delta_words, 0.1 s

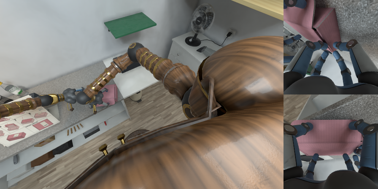R -368 767 373, -7 90 43, -79 -32 53, 146, tips 0 -83 178, 84 -1 179, 0 82 179, -82 0 179. L -501 761 418, 54 64 55, -45 77 -45, 28, tips 0 24 179, 22 -4 178, 0 -24 179, -24 0 179. Base. Camera 849, 0 88 47, 100 0 0

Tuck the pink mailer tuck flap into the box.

R right 1 up 2 near 4 tipnear 1 cw 1 tipright 1t500500500i499501501m500501500r499500500 L left 1 down 3 tipaway 0 open 1t500500500i505511503m500500500r500500500 B500500500
